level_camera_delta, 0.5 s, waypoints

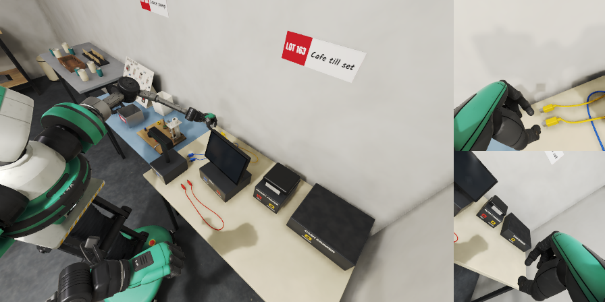R -122 598 138, 39 92 0, 75 -32 58, 11, tips 16 27 124, 16 61 124, 6 44 74, -10 40 65, -21 39 59. L -66 860 994, 24 97 6, -55 18 -81, 9, tips 16 -27 123, 16 -59 123, 6 -43 74, -10 -40 65, -21 -39 60. Base. Camera 963, 2 74 68, 100 -2 0

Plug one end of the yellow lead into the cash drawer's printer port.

R500500500500500500504t499499501i498507501m500500501r500501501l500499500 L508540493489496490504t500501501i498493502m500500500r500500500l500500500 B500500500
